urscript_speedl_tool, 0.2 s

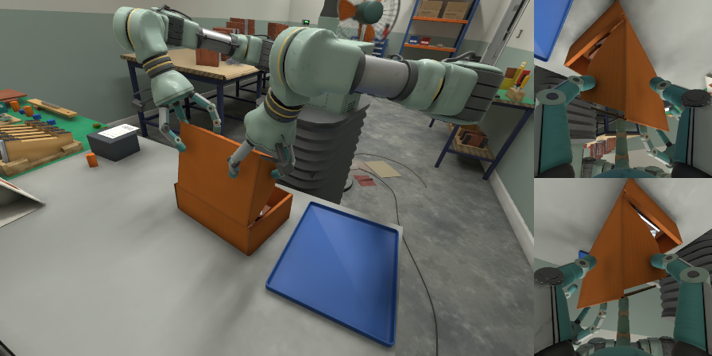R -149 259 557, 45 88 -15, 48 -10 87, 86, tips 0 -51 146, 46 25 146, -43 26 147. L -10 259 456, -27 88 38, -68 10 -72, 86, tips 0 51 147, 46 -25 146, -41 -28 147. Base. Camera 476, 4 55 84, 100 -8 0

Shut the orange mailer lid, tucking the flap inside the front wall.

speedl(in_tool([-0.033, -0.011, 0.024, -0.18, 0.01, 0.02]), a=5) # right
rq_move(104) # right
set_thumb([0.000, 0.000, 0.000]) # right
set_index([-0.008, 0.004, 0.000]) # right
set_middle([-0.003, -0.005, -0.002]) # right
speedl(in_tool([-0.034, 0.006, 0.022, 0.20, -0.02, -0.01]), a=5) # left
rq_move(104) # left
set_thumb([0.000, 0.000, 0.000]) # left
set_index([0.000, 0.000, 0.000]) # left
set_middle([-0.010, 0.013, 0.001]) # left
set_base([0.000, 0.000, 0.00])
